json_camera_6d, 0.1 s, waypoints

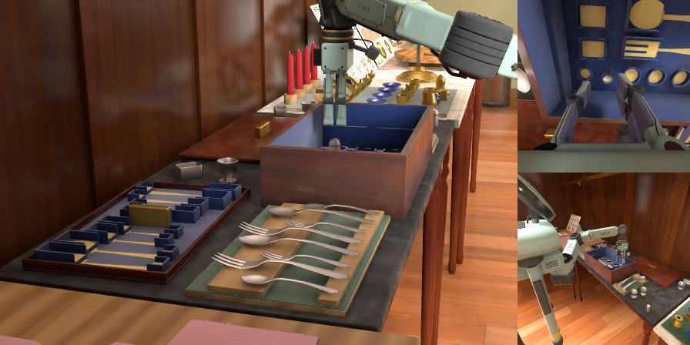R 162 -121 1516, 2 96 28, -28 28 -92, 43. Base. Camera 1197, -2 -96 -28
{"arm": {"position": [0.162, -0.121, 1.516], "rotation": [0.960, 0.057, -0.274, -0.279, 0.276, -0.920], "gripper": 0.043}, "base": [0.000, 0.000, 0.000]}

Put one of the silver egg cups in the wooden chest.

{"arm": {"position": [0.190, -0.163, 1.534], "rotation": [0.997, 0.000, -0.083, -0.079, 0.281, -0.956], "gripper": 0.055}, "base": [0.000, 0.000, 0.000]}
